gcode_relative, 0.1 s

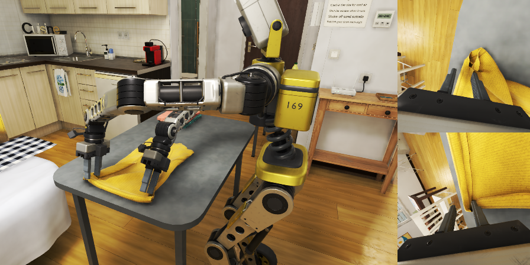R 330 317 44, -2 67 -74, -1 -74 -67, 36. L 561 321 42, 1 26 -96, 0 -96 -26, 36. Base. Camera -72 853 545, 35 -84 -41, -92 -39 2

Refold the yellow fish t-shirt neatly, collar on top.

T1 G91 G1 X0.1 Y-0.5 Z3.5 A-0.3 B0.0 C0.0 S36.2
T2 G91 G1 X-0.1 Y1.1 Z6.6 A-0.5 B-0.2 C0.0 S35.5
